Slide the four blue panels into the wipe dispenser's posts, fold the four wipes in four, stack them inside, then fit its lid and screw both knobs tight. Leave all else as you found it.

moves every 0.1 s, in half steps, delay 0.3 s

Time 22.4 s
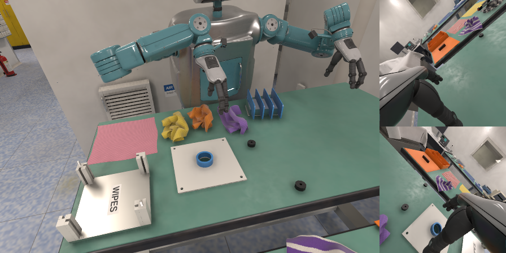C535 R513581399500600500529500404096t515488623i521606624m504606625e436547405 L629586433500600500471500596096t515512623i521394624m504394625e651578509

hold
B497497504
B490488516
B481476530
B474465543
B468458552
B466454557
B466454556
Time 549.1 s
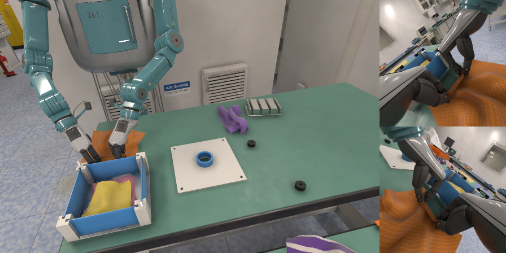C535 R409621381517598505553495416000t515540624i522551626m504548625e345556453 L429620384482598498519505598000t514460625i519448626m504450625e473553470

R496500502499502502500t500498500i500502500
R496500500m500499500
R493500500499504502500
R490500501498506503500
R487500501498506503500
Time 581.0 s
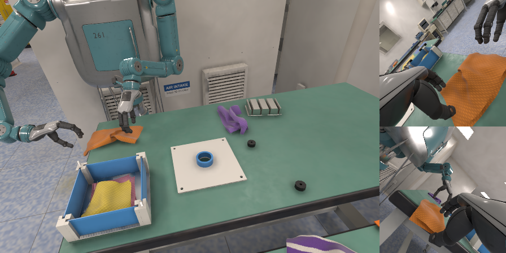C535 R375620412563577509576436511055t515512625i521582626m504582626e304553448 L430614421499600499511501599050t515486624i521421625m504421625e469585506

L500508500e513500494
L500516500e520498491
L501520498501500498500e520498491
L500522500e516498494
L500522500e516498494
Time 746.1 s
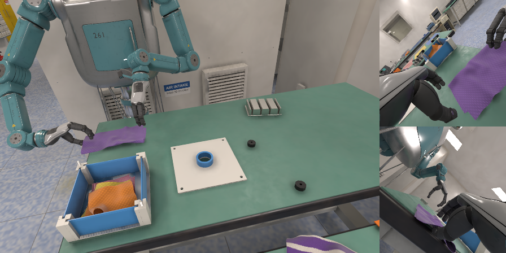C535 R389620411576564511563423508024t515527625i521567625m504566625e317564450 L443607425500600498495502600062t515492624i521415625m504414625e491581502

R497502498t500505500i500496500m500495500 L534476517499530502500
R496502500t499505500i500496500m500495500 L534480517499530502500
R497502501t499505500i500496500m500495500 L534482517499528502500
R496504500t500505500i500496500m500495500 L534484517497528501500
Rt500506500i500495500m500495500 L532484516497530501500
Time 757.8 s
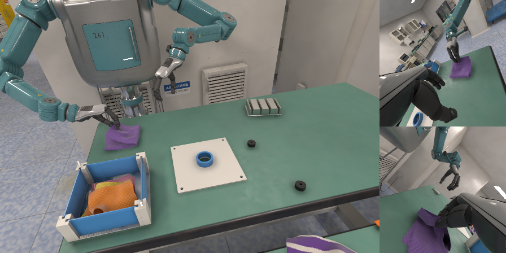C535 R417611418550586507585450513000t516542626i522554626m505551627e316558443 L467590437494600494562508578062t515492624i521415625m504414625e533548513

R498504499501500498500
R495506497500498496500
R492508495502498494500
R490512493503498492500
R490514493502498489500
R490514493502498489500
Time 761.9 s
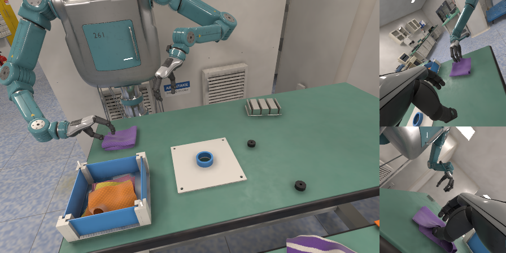C535 R409618414566574513573433514027t515526624i521567625m504568625e321566449 L468591437494600494562508578062t515492624i521415625m504414625e533548513

R485494497
R481494497
R479492496
R474492495
R470488495
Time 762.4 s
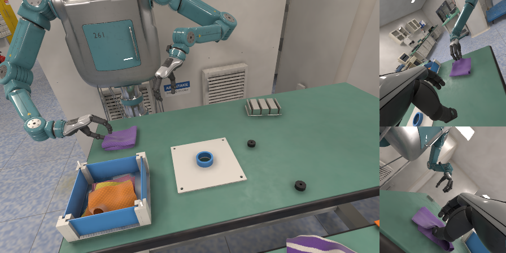C535 R407616413566574513573433514027t515526624i521567625m504568625e319565449 L468591437494600494562508578062t515492624i521415625m504414625e533548513

R467486493
R465484492
R462482492
R459484493
R459486493
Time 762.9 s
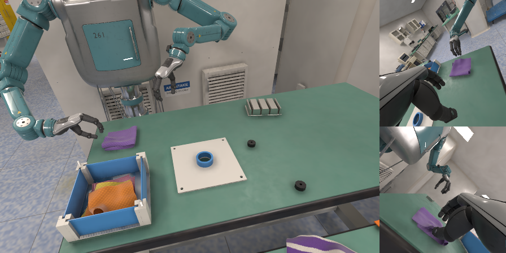C535 R399613412566574513573433514027t515526624i521567625m504568625e314563450 L467591437494600494562508578062t515492624i521415625m504414625e533548513

R473492494
R489496498
hold
hold
hold
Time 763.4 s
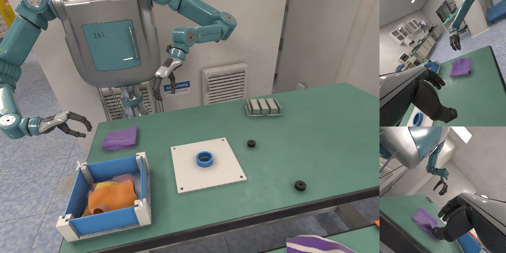C535 R390610410566574513573433514027t515526624i521567625m504568625e309559451 L467591437494600494562508578062t515492624i521415625m504414625e533548513

Le510480492
Le521460483
Le523454479
Le519456481
Le516460482
Le514462483
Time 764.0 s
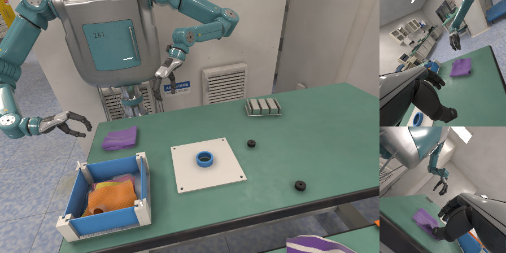C535 R390610410566574513573433514027t515526624i521567625m504568625e309559451 L468591437495600494562508578062t515492624i521415625m504414625e535544511

Le511466483
Le508468484
Le507472485
Le507474485
Le505474484
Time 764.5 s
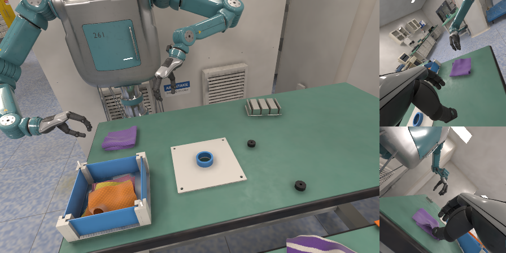C535 R390610410566574513573433514027t515526624i521567625m504568625e309559451 L467591437495600494562508578062t515492624i521415625m504414625e539533506

Le504474486
Le504474486
Le503476485
Le503476485
R498500499t500497500i500504500m500503500 Lt500496500i500503500m500503500e501478487
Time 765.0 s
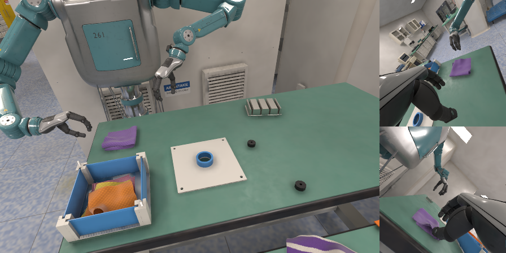C535 R390610410566574513573433514027t515526624i521567625m504568625e309559451 L467590437494600494562508578062t515492624i521415625m504414625e541526502

R496500500t500491500i500509500m500509500 L494502498500496500500t500494500i500505500m500508500
R492500497t500486500i500514500m500514500 L487504494500492500500i500505500m500510500
R483502496501502498500t500483500i500517500m500517500 L478506490503484499500t500495500i500505500m500505500
R477502495500504496500t500486500i500514500m500513500 L469506485503478499500t500496500i500505500m500504500
R470502495502504494500 L458508480501470498500t500496500i500505500
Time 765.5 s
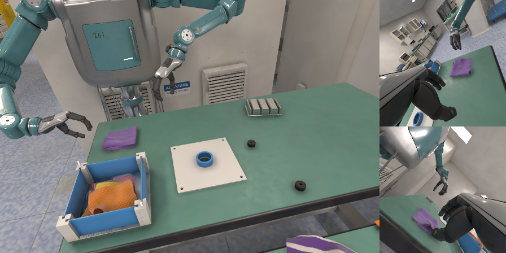C535 R390610410566574513573433514037t515521624i521573625m504573625e309559451 L467591437495600494561508579054t515488624i521418625m504419626e541521498

R467502493502504494500 L453510477501466498500t500499500i500501500m500501500e467542433
R467502493500504496500 L451510476501464498500t500494499i500504499m500503499
R470504495500504496500 L453508477501464498500t500500501i500501500m500501500
R474506495500504496500 L454510480503464499500t500494500i500505500m500503500
R480506494 L456512479503464499500t500501500i500499500m500499500
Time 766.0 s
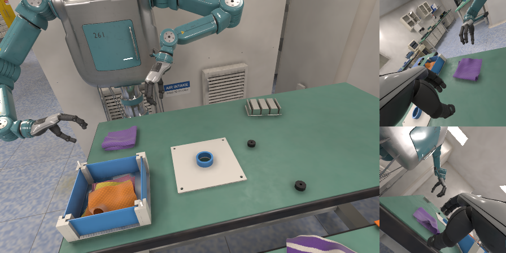C535 R383610409569571511571430511069t515505624i521589625m504588625e307559452 L457593432497600495540506591044t515483624i521424625m504424625e536530487

R486508496501500498500 L456514479501464498500i500499500
R489508498501500498500 L455514481503464499500t500502500
R491510499 L457514482502464501500
R491510499 L457514482502464501500e430532457
R491510499501500498500 L458514480501464498500e427522455
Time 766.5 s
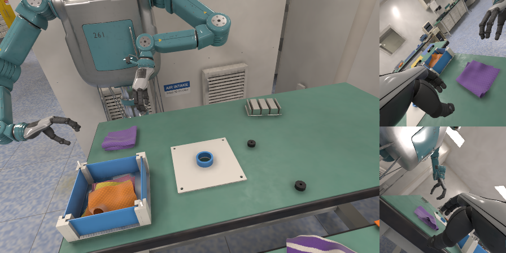C535 R377612407571569510569428509069t515504624i521589625m504589625e307559453 L445596427499600496508504600041t515481624i521425625m504425625e522543470

R492510497 L458514480501464498500e426520459
R492510497 L457514482503466499500
R491510499498500499500 L457514482502466501500
R491510499 L458514480502464501500
R491510499501500498500 L460516481503464499500
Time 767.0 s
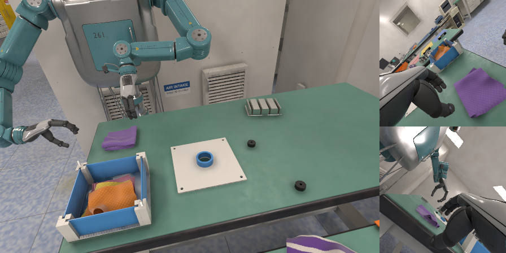C535 R375614407572568510568427509069t515504624i521589625m504589625e309560452 L434600421500600498474502597041t515481624i521425625m504425625e502551459

R492510497 L461518482501466498500
R492512497 L462522485500466500500
R494514498 L465524487500466500500
R494514498 L469530489500468500500e438510500
R496514500 L474532493500472500500e447500497
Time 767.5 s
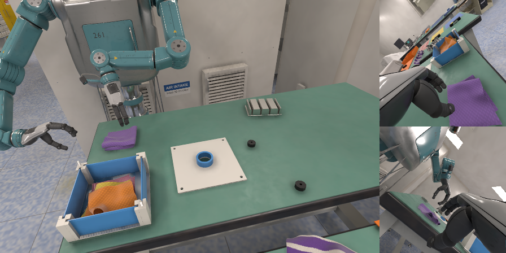C535 R373617407573567510567426509069t515504624i521589625m504589625e311562451 L423604417500600500445500583041t515481624i521425625m504425625e482558455

R496514500 L480532494500476500500e458494494
R497510501 L484530495497482501500e468498498
R498508499 L491528496497488501500
R498506499 L496526500
R500504500 L497524501
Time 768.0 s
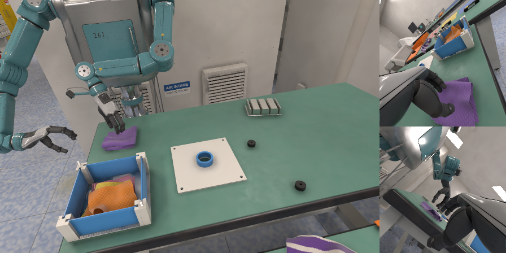C535 R371621406573567510567426509069t515504624i521589625m504589625e315563450 L416612414500600501425500566041t515481624i521425625m504425625e467559455

R500504500 L500520500
R500504500 L500516500
L500512500
R500502500 L500508500
L500504500
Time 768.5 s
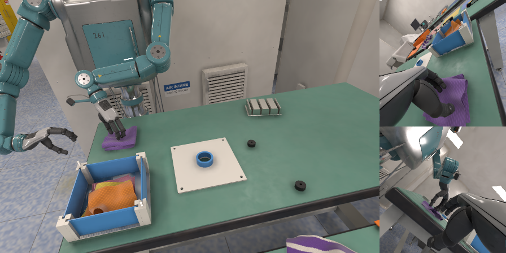C535 R371622406573568510567426509069t515504624i521589625m504589625e316563449 L415618414500600500423500563041t515481624i521425625m504425625e463561456

hold
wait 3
L500502500
L500504500
L500504500
hold
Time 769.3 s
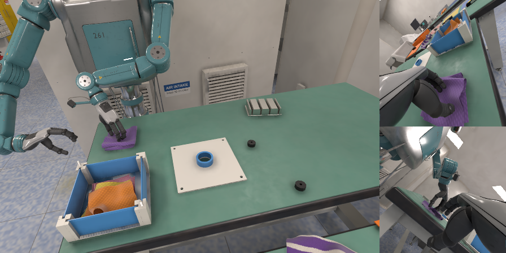C535 R371622406573568510567426509069t515504624i521589625m504589625e317564449 L415620414500600500423500563041t515481624i521425625m504425625e463561457

L500504500
hold
L500504500
hold
L500502500
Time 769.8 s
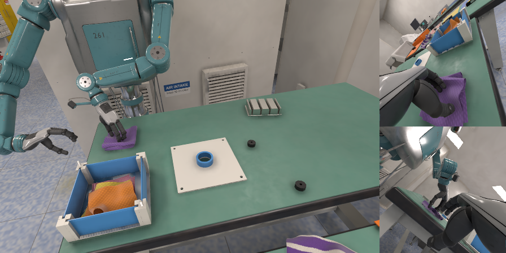C535 R371622406573568510567426509069t515504624i521589625m504589625e317564449 L415621414500600500423500563041t515481624i521425625m504425625e462562457

L500502500
hold
hold
hold
hold
L500502500503500499500
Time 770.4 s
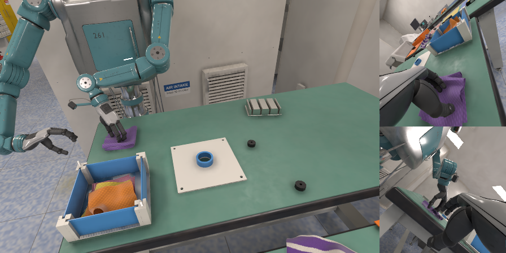C535 R371622406573568510567426509069t515504624i521589625m504589625e317564449 L415622414500600500423500563041t515481624i521425625m504425625e462562457

L501504498
hold
L500502500
hold
L500502500500502500500t500501500
L500502500500508500500
L500502500499516502500i500500501
L500502500499526502500
L500504500500532500500
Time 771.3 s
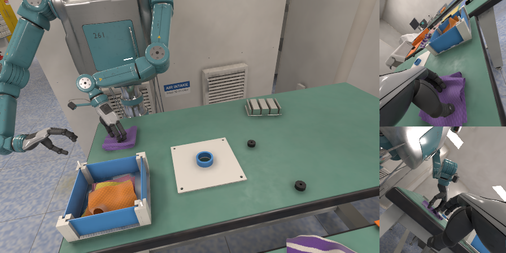C535 R371622406573568510567426509069t515504624i521589625m504589625e317564449 L415622414500600501423499564041t515481624i521425625m504425625e462562457

L502504501500536500500
L500504500500538500500
L500502500500538500500t500500501i501500500
L500504500500538500500
L502504501502538501500i501499500
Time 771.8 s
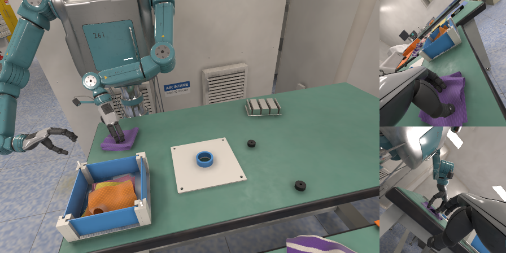C535 R371622406573568510567426509069t515504624i521589625m504589625e317564449 L415622414500600500440500580042t515482624i521425626m504425625e469561457

L502504501502538501500
L502504501500538500500
L500502500500536500500
L500504500500538500500t500500499i500499499
L500504500500538500500
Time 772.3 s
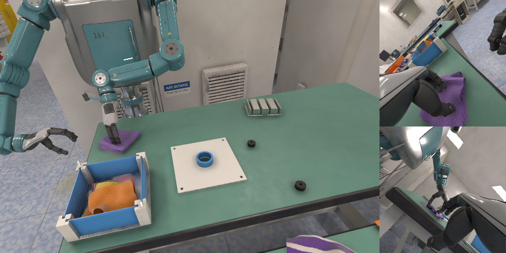C535 R371622406573567510567426509069t515504624i521589625m504589625e317564449 L415622414499600500470499595041t515481625i522425626m504425625e478559456

L503504499500538500500t499500499
L503502499500538500500t499501500i499500500
L500502500500538500500
L500502500500536500500
L500502500500536500500
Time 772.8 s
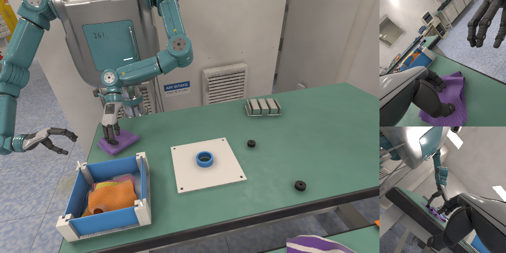C535 R371622406573568510567426509069t515504624i521589625m504589625e317564449 L415622414500600500503500600041t516481624i522424625m504425625e486556455

L500504500500538500500i500500501
L500504500502538501500
L502502501502536501500t499500500
L500504500500536500500i501500500
L499504502500538500500
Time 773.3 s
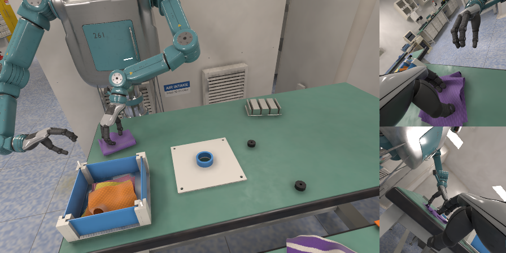C535 R371622406573568510567426509069t515504624i521589625m504589625e317564449 L415622414500600500537500593042t515482624i521425625m504425625e492551453

L500502500502538501500
L500504500502538501500
L500504500500536500500
L500502500500536500500
L500502500500538500500
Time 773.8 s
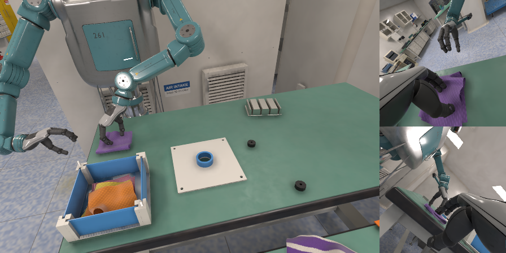C535 R371622406573568510567426509069t515504624i521589625m504589625e317564449 L415622414500600500566500575042t515482624i521425625m504425625e495544451

L500504500500538500500
L497504501502536501500
L496504502503536499500
L496504500501534498500
L500502496498520499500i500499500
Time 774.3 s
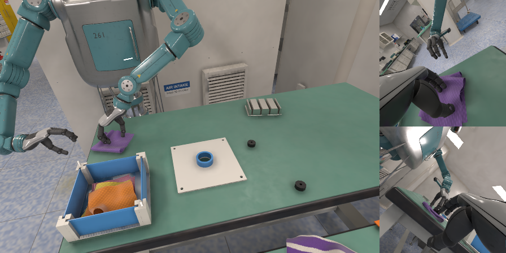C535 R371622406573568510567426509069t515504624i521589625m504589625e317564449 L414622414500600500587500549041t515482624i521425625m504425625e493534445

Lt501499500
hold
hold
Lt500501501
Li499500500e500502500
